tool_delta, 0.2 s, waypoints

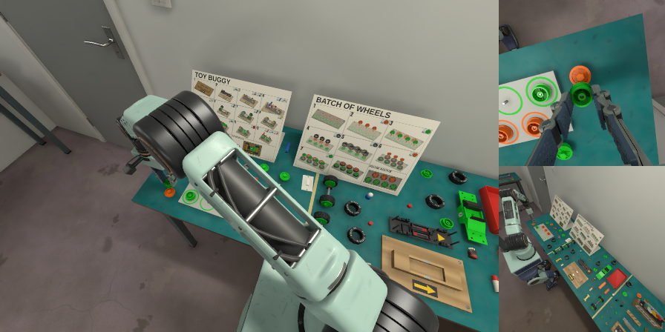R -302 683 412, 0 100 0, -94 0 34, 32. Base. Camera 767, 0 82 57, 100 0 0

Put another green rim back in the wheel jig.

R500500500500500500492 B499467500
